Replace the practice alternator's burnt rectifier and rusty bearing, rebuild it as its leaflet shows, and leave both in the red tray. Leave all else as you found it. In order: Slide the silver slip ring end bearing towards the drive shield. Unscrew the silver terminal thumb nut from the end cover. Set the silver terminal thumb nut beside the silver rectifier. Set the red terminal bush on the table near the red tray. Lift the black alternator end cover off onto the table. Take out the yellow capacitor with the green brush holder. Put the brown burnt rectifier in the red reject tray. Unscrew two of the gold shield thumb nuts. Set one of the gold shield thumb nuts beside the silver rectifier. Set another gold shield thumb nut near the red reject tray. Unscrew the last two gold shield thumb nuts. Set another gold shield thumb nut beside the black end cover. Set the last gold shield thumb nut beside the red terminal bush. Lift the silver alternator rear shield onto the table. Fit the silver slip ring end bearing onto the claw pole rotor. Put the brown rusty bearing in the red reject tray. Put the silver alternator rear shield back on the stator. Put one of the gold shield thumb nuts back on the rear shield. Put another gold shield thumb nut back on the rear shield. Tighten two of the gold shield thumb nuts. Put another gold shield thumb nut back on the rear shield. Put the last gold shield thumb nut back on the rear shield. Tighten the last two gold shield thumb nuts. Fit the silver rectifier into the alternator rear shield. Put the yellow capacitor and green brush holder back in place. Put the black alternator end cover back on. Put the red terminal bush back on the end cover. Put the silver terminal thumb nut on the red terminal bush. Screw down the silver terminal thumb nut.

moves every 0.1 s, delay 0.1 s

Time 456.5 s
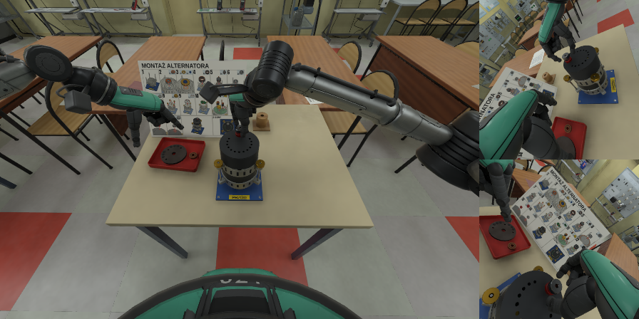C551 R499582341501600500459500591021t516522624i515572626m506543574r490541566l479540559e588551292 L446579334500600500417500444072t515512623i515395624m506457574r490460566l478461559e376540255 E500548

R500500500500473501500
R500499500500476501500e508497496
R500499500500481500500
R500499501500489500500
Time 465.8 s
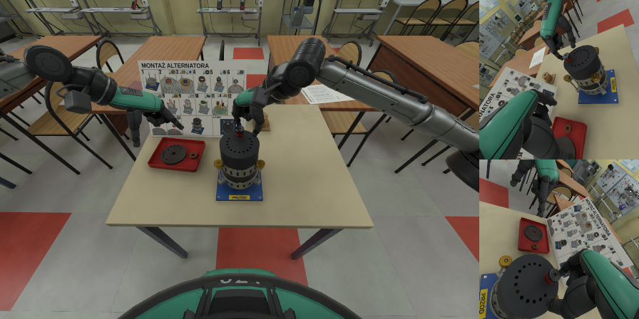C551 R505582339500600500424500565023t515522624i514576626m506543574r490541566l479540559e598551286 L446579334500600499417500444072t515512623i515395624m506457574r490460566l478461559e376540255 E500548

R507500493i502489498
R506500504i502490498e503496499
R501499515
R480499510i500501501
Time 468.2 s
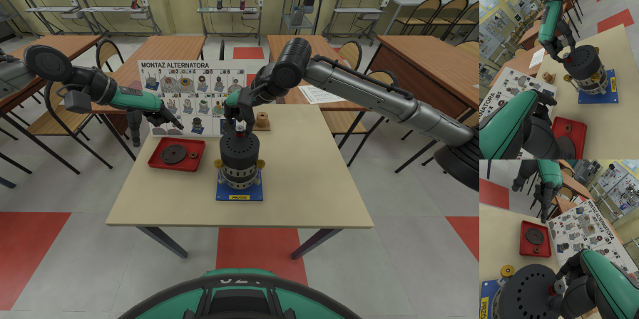C551 R499582337500600500424500565020t515522624i515570625m506543574r490541566l479540559e594550289 L446579334500600499417500444072t515512623i515395624m506457574r490460566l478461559e376540255 E500548

R507500500
R505500507i500495499
R506500509i499493499
R508500509i499492499
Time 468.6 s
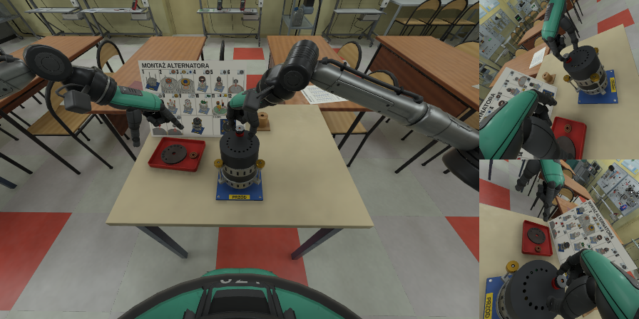C551 R501582337500600500423500564023t515522624i516577626m506543574r490541566l479540559e597550288 L446579334500600500417500444072t515512623i515395624m506457574r490460566l478461559e376540255 E500548

R511500507i499491499
R513500503i500490499
R512500499i501489498
R509500494i501488498
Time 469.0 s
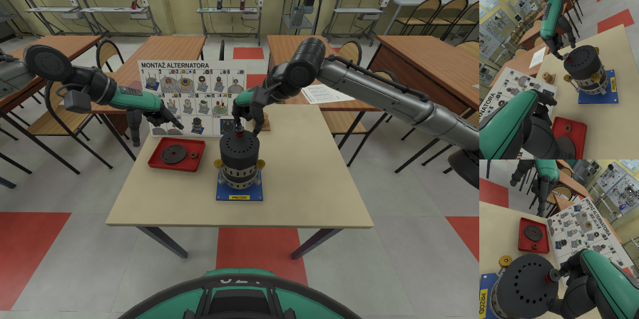C551 R505582339500600500424500565023t515522624i514576626m506543574r490541566l479540559e598550286 L446579334500600499417500444072t515512623i515395624m506457574r490460566l478461559e376540255 E500548

R507500493i502488498
R506500504
R501499515
R481499510i500502501
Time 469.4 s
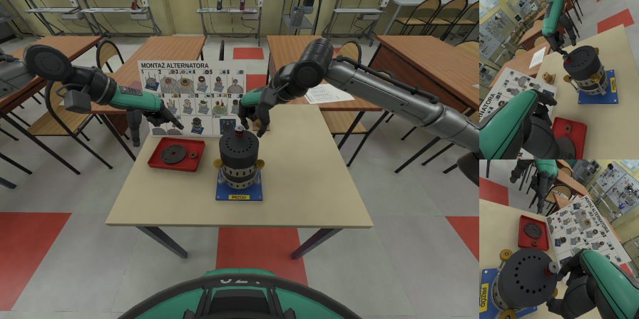C551 R508582341500600500424500565017t515522624i516565624m506543574r490541566l479540559e600550285 L446579334500600500417500444072t515512623i515395624m506457574r490460566l478461559e376540256 E500548

R463500495i499506501
R477500483i499507501
R501500478
R511499488
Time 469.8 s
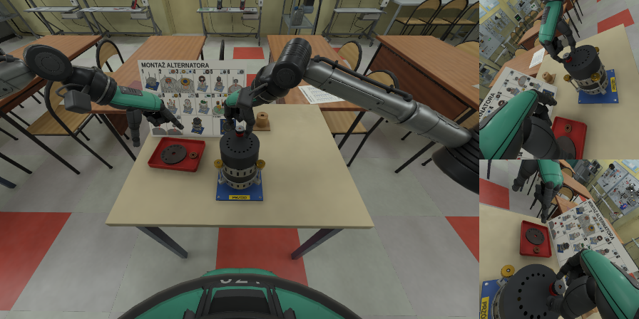C551 R499582337500600500424500565020t515522624i515570625m506543574r490541566l479540559e594551289 L446579334500600499417500444072t515512623i515395624m506457574r490460566l478461559e376540255 E500548

R507500501
R505501507i500494500
R506500509i500493500
R508500508i500492499
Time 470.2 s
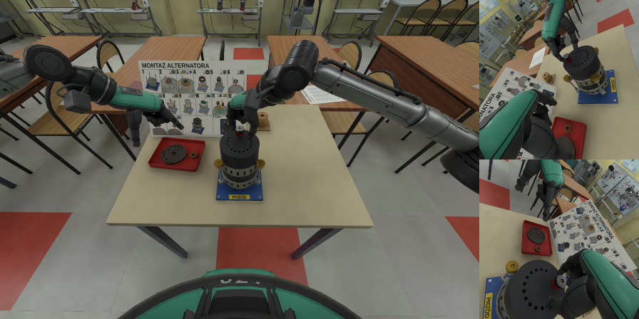C551 R501582337500600500423500564023t515522624i515577626m506543574r490541566l479540559e596551288 L446579334500600500417500444072t515512623i515395624m506457574r490460566l478461559e376540255 E500548

R510500506i500490499
R512500503i500489498e507496496
R513500499i500488498
R510500494i501487498
